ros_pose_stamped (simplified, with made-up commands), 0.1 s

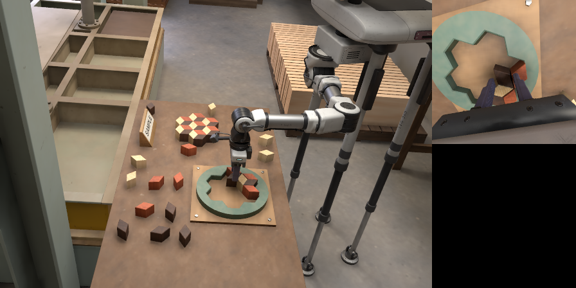R 695 320 62, 0 0 -100, -28 -96 0, 40. Base. Camera 1164 1357 1020, -28 -75 -59, -95 29 9
pose: {position: {x: 0.6949, y: 0.3199, z: 0.0621}, orientation: {x: -0.990, y: 0.139, z: 0.002, w: 0.000}}
gripper: {position: 0.0396}
base: {forward: 0.0000, left: 0.0000, turn_left: 0.000}

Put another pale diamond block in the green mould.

pose: {position: {x: 0.6948, y: 0.3188, z: 0.0696}, orientation: {x: -0.990, y: 0.140, z: 0.002, w: 0.000}}
gripper: {position: 0.0446}
base: {forward: 0.0001, left: 0.0001, turn_left: 0.000}
